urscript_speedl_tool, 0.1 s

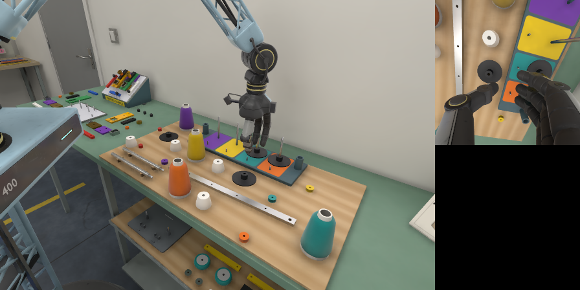R 123 403 732, 2 100 2, 44 -3 90, 34, tips 0 -30 175, 30 27 178, 0 27 178, -30 27 178. Base. Camera 526, 1 49 87, 100 -2 0

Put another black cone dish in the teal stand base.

speedl(in_tool([-0.006, -0.138, 0.134, 0.04, 0.00, 0.00]), a=5)
rq_move(197)
set_thumb([0.000, 0.000, 0.000])
set_index([0.000, 0.000, 0.000])
set_middle([0.000, 0.000, 0.000])
set_ring([0.000, 0.000, 0.000])
set_base([0.000, 0.000, 0.00])
